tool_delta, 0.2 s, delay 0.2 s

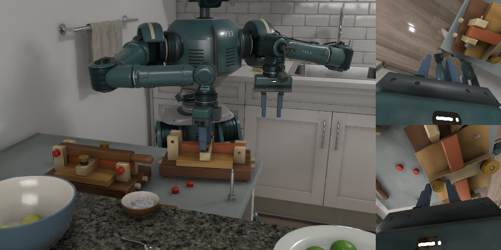R 48 436 1151, 0 100 0, 32 0 95, 35. L 260 375 1257, 0 100 0, -99 0 10, 35. Base. Camera 543, 0 31 95, 100 1 0

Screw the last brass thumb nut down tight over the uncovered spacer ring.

R500500500500500502490 L500500500 B500500500
